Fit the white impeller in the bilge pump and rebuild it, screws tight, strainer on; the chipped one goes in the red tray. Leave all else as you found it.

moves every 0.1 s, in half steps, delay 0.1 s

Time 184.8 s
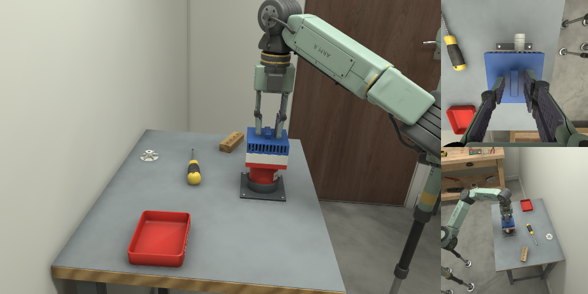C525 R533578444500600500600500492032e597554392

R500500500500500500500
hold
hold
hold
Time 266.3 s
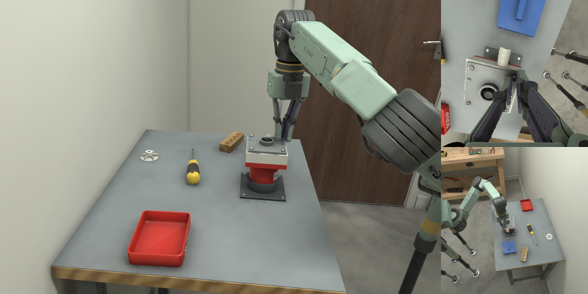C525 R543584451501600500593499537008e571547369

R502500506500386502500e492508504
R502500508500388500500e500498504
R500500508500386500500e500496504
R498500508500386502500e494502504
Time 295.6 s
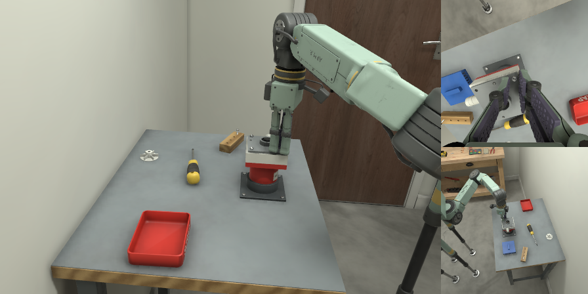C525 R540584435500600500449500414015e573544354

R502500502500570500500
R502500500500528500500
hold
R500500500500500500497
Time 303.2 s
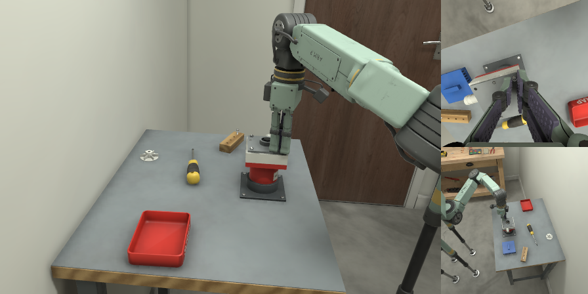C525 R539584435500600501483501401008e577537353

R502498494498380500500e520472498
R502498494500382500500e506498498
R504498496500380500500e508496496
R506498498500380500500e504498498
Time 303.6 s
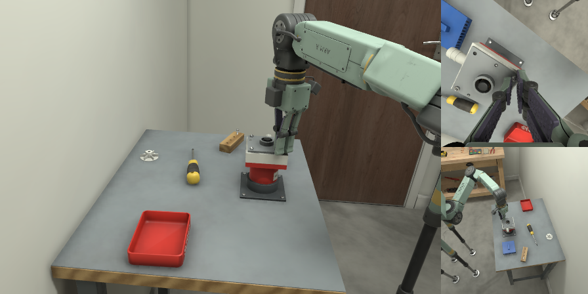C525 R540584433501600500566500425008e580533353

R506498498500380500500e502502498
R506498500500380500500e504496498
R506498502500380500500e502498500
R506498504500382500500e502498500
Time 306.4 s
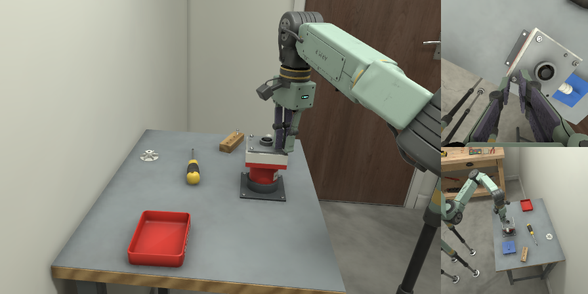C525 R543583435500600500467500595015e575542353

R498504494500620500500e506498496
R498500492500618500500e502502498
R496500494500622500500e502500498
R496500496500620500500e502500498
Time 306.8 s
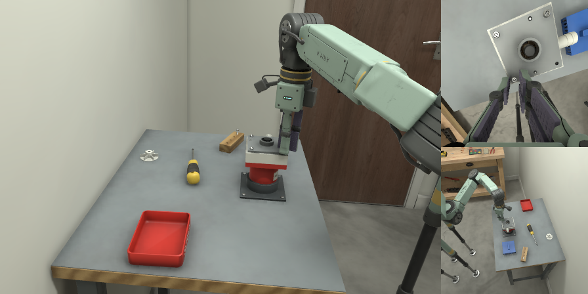C525 R542584433500600500553500585015e576542352

R496500496500620500500e502498500
R494500498500622500500e500498502
R492500500500622500500e498500502
R492500502500622500500e498498502
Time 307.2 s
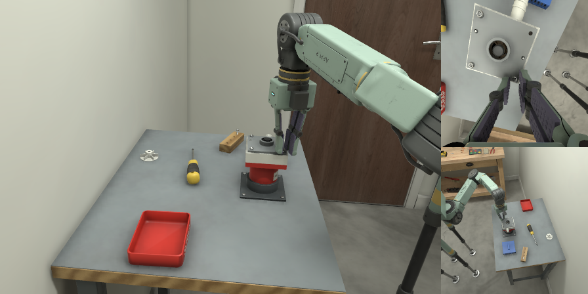C525 R541584433500600500600500501015e576542352

R494500502500620500500e498498502
R496500504500620500500e494502504
R496500504500620500500e496498504
R496500506500622500500e492504506
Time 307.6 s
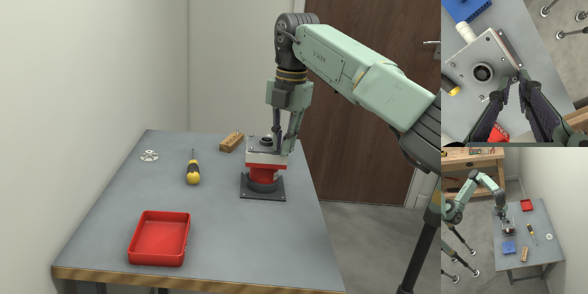C525 R540584433500600500564500423015e575542352

R498500506500622500500e496498506
R500500508500620500500e494500506
R502500506500620500500e496498504
R502500506500622500500
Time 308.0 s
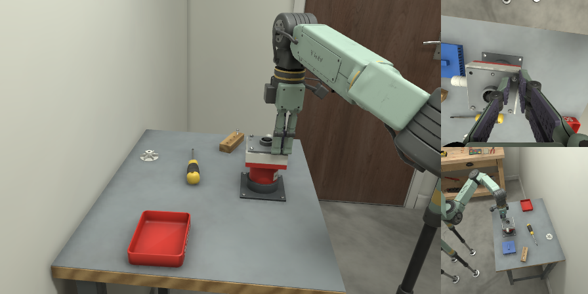C525 R540584435500600500480500402015e574542353

R504500504500620500500e486522506
R504502504500612500493e494508504
R504500502500572500500
R502500502
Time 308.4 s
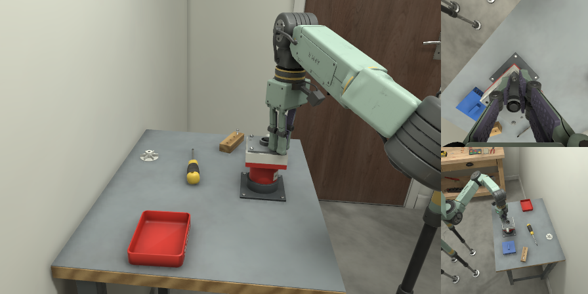C525 R540584436500600500414500448013e572545354

hold
R498500500500500500497
hold
hold
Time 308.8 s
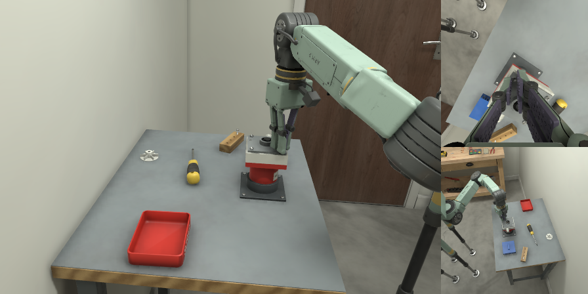C525 R540584436500600500412500453008e572546354

hold
R498500500500450500500
R496500498500400500500e524454496
R496500496500378500500
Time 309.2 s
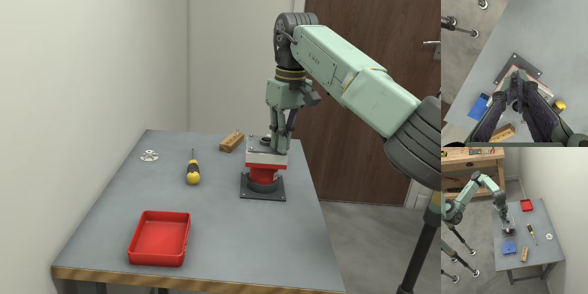C525 R540584435500600500426500432008e574541354

R498500496500382500500
R500500496500382500500e520466500
R500500496500380500500e512484498
R502500496500378500500e506496498
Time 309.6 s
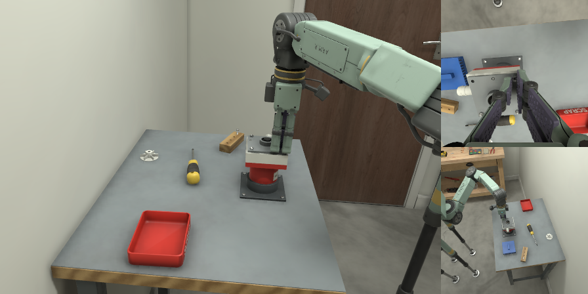C525 R540584434500600500506500400008e579534353

R502500496500380500500e504500498
R504500498500380500500e504498498
R504500498500380500500e502502498
R506500500500380500500e502500498
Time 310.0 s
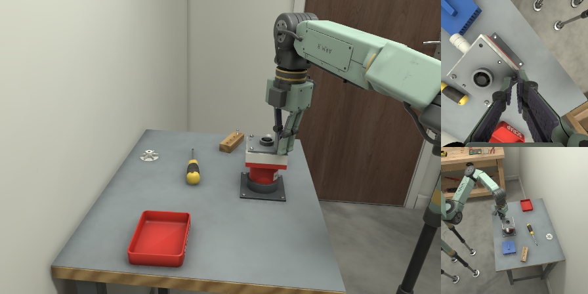C525 R540584433500600500574500433008e580533353

R506500502500380500500e504494500
R506500502500380500500e500502500
R504500504500378500500e502498500
R504500506500380500500e502494500
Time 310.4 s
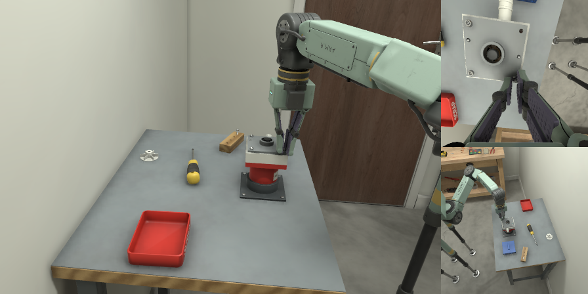C525 R542584433500600500596500527008e581533352

R504500506500382502500e498502500
R502500506500380502500e496504500
R500500508500380500500e498498502
R500500508500380500500e496502500
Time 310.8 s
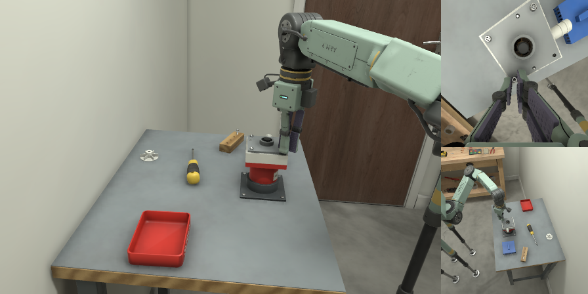C525 R543584434500600500550500587008e581532353

R498500508500382502500e492506502
R496500508500380502500e490510502
R496500506500378502500e494506502
R494500506500380502500e492508502
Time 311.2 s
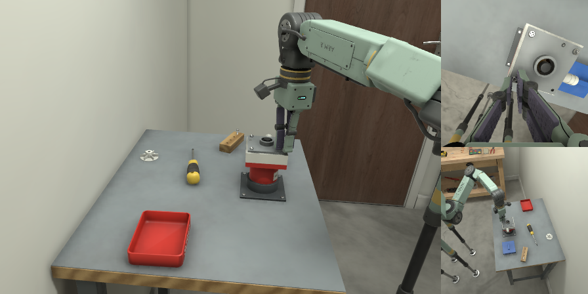C525 R543584435501600500464500593008e579533353

R494500504500380500500e496498504
R494500504500380500500e500494504
R494500502500386502507e510478506
R496500500500430502500
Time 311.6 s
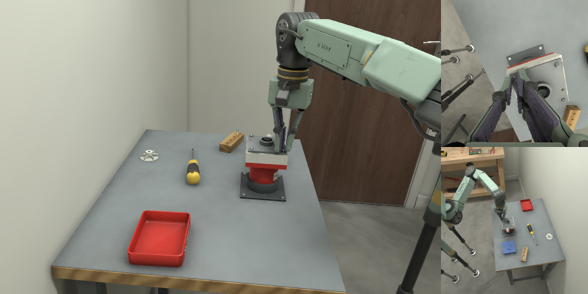C525 R541584436501600500402501520008e580531354

R498500500500476500500
R500500500500496500500
R500500500500508500500
R504498500500550500500
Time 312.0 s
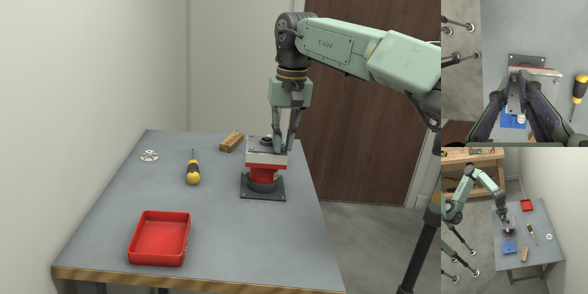C525 R541584436500600500400500500015e580530355

R506498500500594500500
R506498498500616500500e470560494
R504500498500620500500
R504502496500618500500e488528498
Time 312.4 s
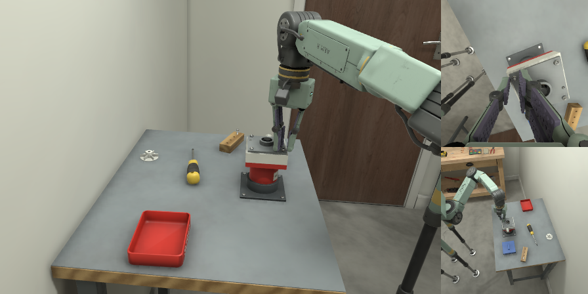C525 R542583436500600500423500563015e575541353

R504502494500618500500e504500498
R502502492500620500500e504504496
R500504494500622500500e504502496
R498502494500620500500e500508498
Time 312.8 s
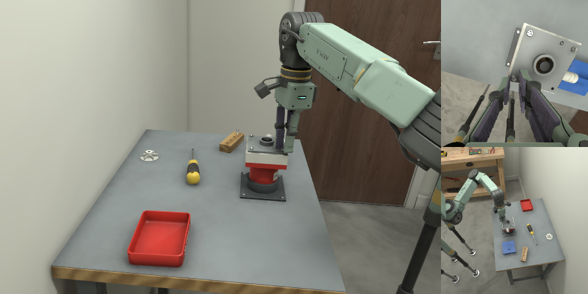C525 R543584435500600500489500599015e575542352

R498500494500620500500e502502498
R496500494500620500500e506494498
R496500494500622500500e500502500
R494500496500622500500e500502500
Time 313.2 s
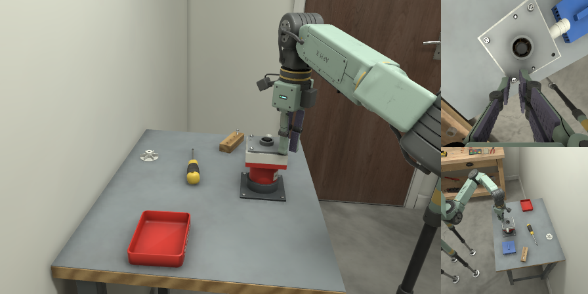C525 R542584433500600500578500562015e576543352

R492500498500618500500e502494500
R494500500500618500500e500496502
R494500502500622500500e500494502
R494500502500622500500e498496504
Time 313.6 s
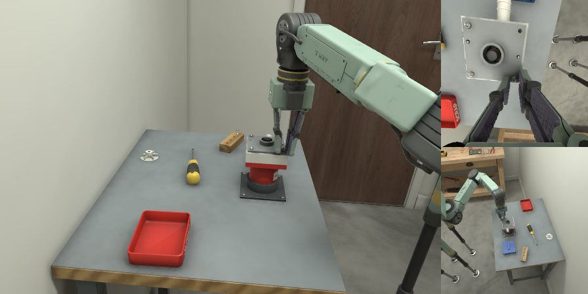C525 R541584433500600500598500479015e576542352

R494500504500622500500e494502504
R496500506500622500500e496500502
R496500506500618500500e492506504
R498500506500618500500e496498504
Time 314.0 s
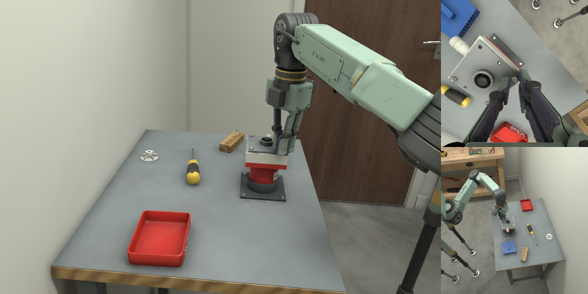C525 R540584434500600500554500416015e575542353

R500500506500622498500e494500506
R502500506500624500500e496498506
R502500508500620500500
R504500506500620500500e482532504
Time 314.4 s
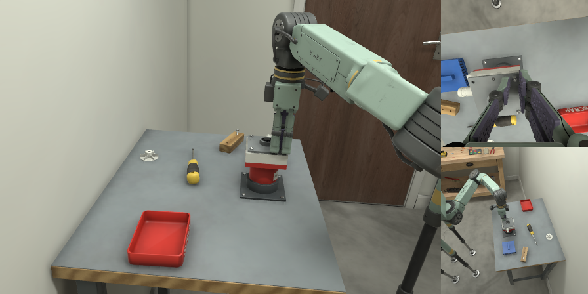C525 R540584435500600500458500409015e573544354

R504502504500610500493e494510502
R504502502500570500500
R502500500
R500500500500504500500
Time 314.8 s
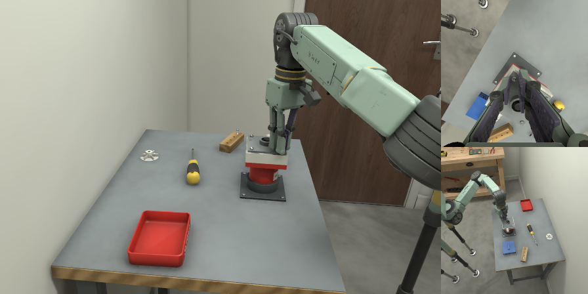C525 R540584436500600500413500451012e572545354

R500500500500500500497
hold
hold
R498500498500450500500e514472498
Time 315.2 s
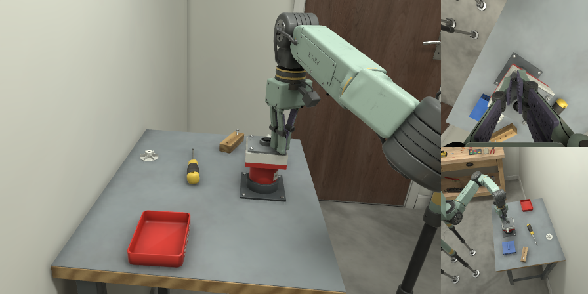C525 R540584436500600500412500453008e572546354

R496498496500400500500
R496498496500382500500
R496498494500380500500
R498498494500380500500e518470500
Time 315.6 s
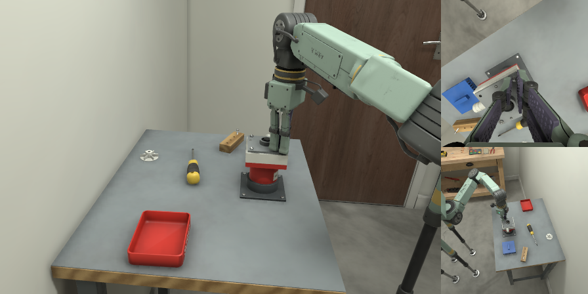C525 R540584435500600500462500408008e577536354

R500498494500378500500e514482498
R502498494500380500500e508492498
R502496496500382500500e502504496
R504496496500380500500e504498498
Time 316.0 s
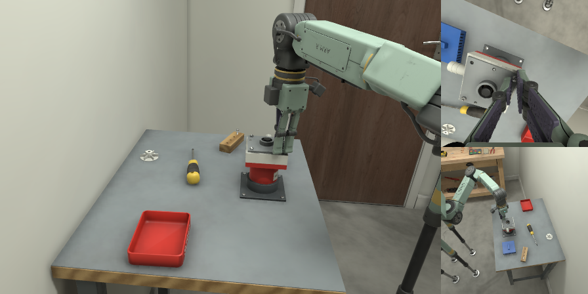C525 R540584433500600500548500412008e579534353

R504496498500378500500e506496498
R506496500500378500500e506492500
R506496500500378500500e506492500
R506496502500380500500e500500500
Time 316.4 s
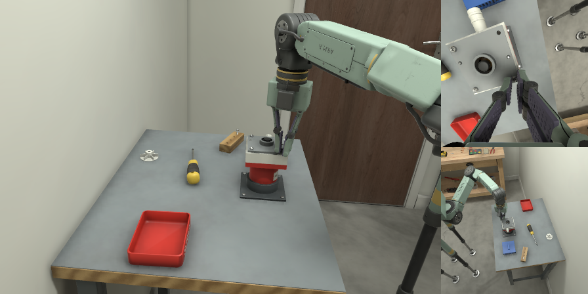C525 R541584433500600500598500482008e581533352

R506496504500380500500e496506500
R504496506500378500500e502492502
R504496506500380500500e502492502
R502496508500380502500e500498500
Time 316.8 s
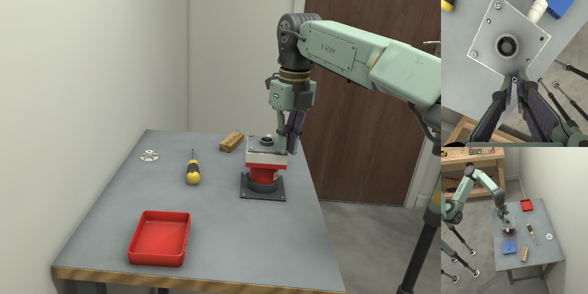C525 R542584433501600500582500557008e581532352

R500496508500382502500e494504502
R500496508500380502500e494502504
R498498508500380500500e490508504
R498500506500378500500e492506504
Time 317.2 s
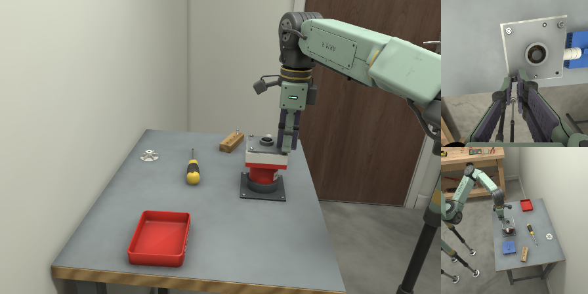C525 R543583435500600500497500600008e580533353

R498500506500380502500e498498504
R496500504500380502500e496500504
R496500504500380500500e492506502
R494500504500378500500e498494504
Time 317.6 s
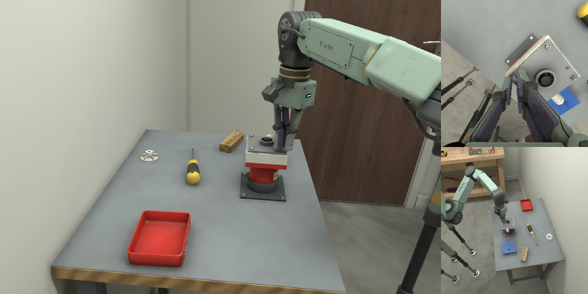C525 R542583436500600500420500560008e579533354

R494500502500388500500
R496498500500430500500
hold
hold
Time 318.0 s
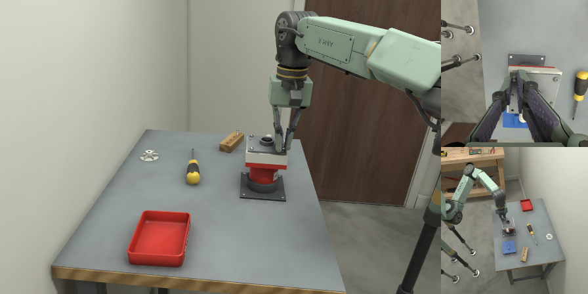C525 R541583436500600500400500499008e581528355

hold
R500478500
R500456502e502490506
R500436506500506500500e500484512
